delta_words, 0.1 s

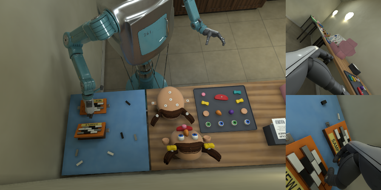R -409 1075 338, -39 92 2, 16 9 -98, 9, tips 18 30 107, 18 64 108, 6 43 74. L 446 1035 808, 0 0 -100, -100 -2 0, 96, tips 15 12 123, 21 -106 124, 4 -106 125. Base. Camera 1114, -5 92 38, 100 6 0

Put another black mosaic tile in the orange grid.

R right 20 up 9 near 17 tipaway 6 ccw 7 tipleft 2 close 1t500500500i500500500m500500500 L right 0 B500500500
